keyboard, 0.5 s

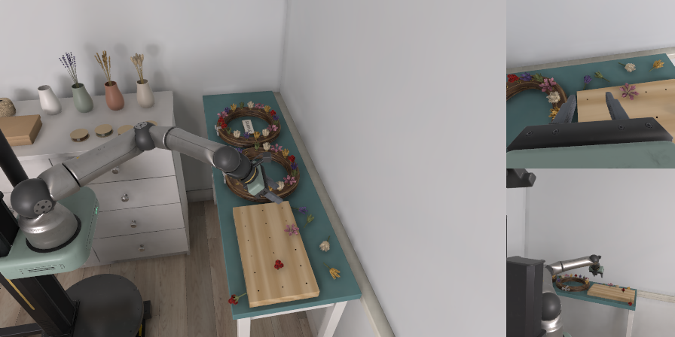R 95 804 778, 70 71 9, 13 0 -99, 56. Base. Camera 928, 2 67 74, 100 -2 0

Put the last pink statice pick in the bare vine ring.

> d39 f14 s84 e7
